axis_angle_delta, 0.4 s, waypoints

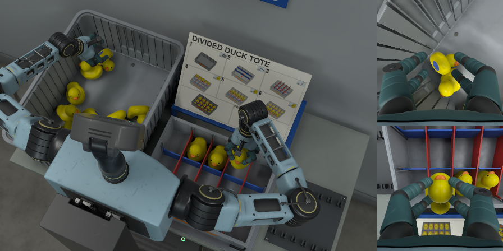R 356 -248 167, -26 0 -97, 0 100 0, 25, tips 19 -20 130, 19 21 131, -19 21 131, -19 -21 131. L 553 388 138, 55 -20 -81, -71 -63 -32, 45, tips 18 31 131, 19 -30 131, -19 -30 131, -19 30 131. Base. Camera -240 -343 1699, 37 18 -91, 40 -92 -1

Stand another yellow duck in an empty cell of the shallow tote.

right position: 0.0 0.0 0.0; gripper: 1.0; thumb: -0.1 1.1 -0.3; index: 0.1 -1.9 -0.7; middle: 0.0 -2.0 -0.8; ring: 0.0 1.8 -0.7
left position: 1.3 -1.6 0.6; rotation: 0.66 0.14 -0.74 45.1; gripper: 4.4; thumb: 0.0 -0.1 0.0; index: 0.0 0.0 0.0; middle: 0.0 0.0 0.0; ring: 0.0 0.0 0.0
base: 0.0 0.0 0.0
